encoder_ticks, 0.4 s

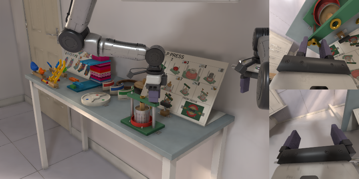R joints -38 2 0 141 0 -104 34, 158 -248 248, -1 -4 -100, 54 84 -4, 94. L joints 21 38 -83 118 25 -83 -4, 222 126 155, 0 0 -100, 99 11 0, 37. Torso joints 731. Base. Camera -732 -133 549, 88 32 -34, 34 -94 0
1619,2076,2049,3658,2045,861,2435,94,2281,2479,1109,3388,2333,1104,2008,37,731,0,0,2048

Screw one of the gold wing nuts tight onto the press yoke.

1618,2076,2049,3658,2044,860,2435,94,2431,2478,930,3386,2381,1161,1495,28,731,0,0,2048
